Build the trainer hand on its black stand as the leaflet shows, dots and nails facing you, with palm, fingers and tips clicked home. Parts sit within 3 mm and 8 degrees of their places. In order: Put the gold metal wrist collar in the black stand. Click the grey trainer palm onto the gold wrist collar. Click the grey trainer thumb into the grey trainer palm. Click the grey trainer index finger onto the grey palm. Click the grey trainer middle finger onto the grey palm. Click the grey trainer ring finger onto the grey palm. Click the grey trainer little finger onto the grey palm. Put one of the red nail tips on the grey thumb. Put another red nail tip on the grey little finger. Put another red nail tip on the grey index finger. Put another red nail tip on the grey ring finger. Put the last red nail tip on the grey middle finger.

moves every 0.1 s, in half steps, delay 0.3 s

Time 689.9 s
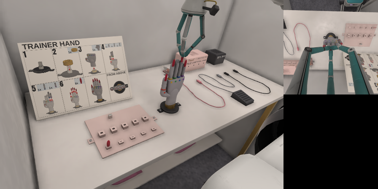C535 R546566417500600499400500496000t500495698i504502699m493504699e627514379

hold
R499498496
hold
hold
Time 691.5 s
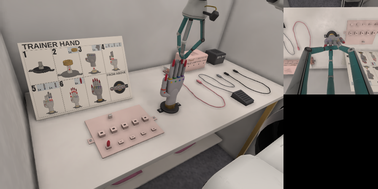C535 R546569418498600503400498498000t500495698i504502699m494504699e629517379

Rt500514495
hold
R499504498
R499498498
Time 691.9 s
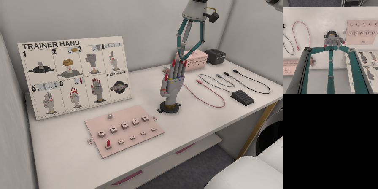C535 R546570418498600503400498499000t500496698i504502699m494504699e629517379

hold
R500498497
hold
hold
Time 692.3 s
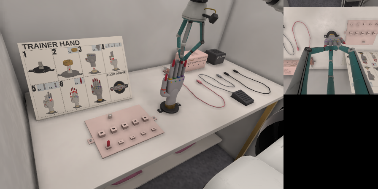C535 R546570418498600503400498499000t500495698i504502699m494504699e629518379

hold
hold
Rm518489492
hold
hold
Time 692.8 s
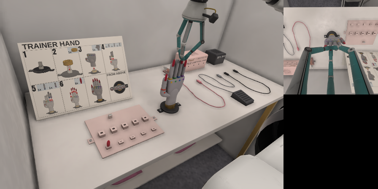C535 R546570418498600503400498498000t500495698i504502699m494504699e629518379

Rt500507497i490494496m509494496
R499498498t500499500i500500501m501500500
Ri501500500m499500500
Rt500499500i501501500m499501500
Rt500498500i501501499m499501500
Rt500498500i502502500m498501500
Rt500495500i505504500m496502500
Rt500495501i505504500m497501500
hold
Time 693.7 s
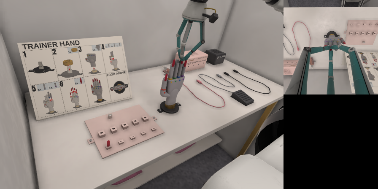C535 R546570418498600503400498498003t500493698i506503699m492505699e629517379

Ri501500500
Rt500499500
hold
hold
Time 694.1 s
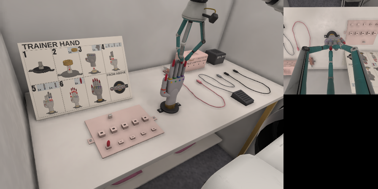C535 R546570419498600503400498498014t500487699i512507699m488507699e629517379

R499478496
R495460494
R483450480
R466456463e478474504
R442474441e467468506
R423492420499500498500e460468509
